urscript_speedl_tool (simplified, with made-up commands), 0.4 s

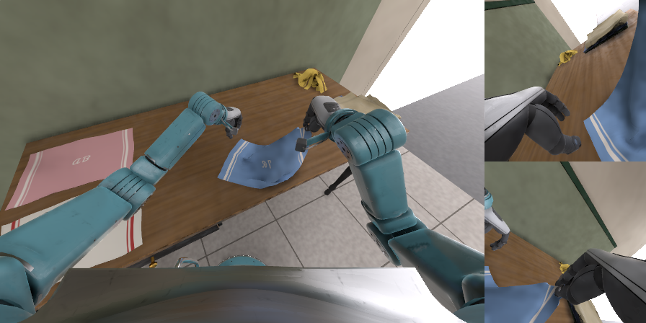R 188 317 351, 3 91 42, 6 -42 91, 0, tips 15 38 124, 22 49 125, 4 46 124. L -32 458 471, 4 99 9, -43 10 -90, 42, tips 15 -18 124, 21 -75 125, 4 -76 125. Base. Head 0 55. Camera 1368, 0 82 57, 100 0 0

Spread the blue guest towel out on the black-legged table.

right: speedl(in_tool([0.000, 0.000, 0.000, 0.00, 0.00, 0.00]), a=5)
right: rq_move(255)
right: set_thumb([0.000, 0.000, 0.000])
right: set_index([0.000, 0.000, 0.000])
right: set_middle([0.000, 0.000, 0.000])
left: speedl(in_tool([0.028, -0.030, 0.069, -0.10, 0.01, 0.12]), a=5)
left: rq_move(143)
left: set_thumb([0.000, 0.000, 0.000])
left: set_index([0.000, 0.000, 0.000])
left: set_middle([0.000, 0.000, 0.000])
set_base([0.000, 0.000, 0.000])
set_head([0.00, 0.00])
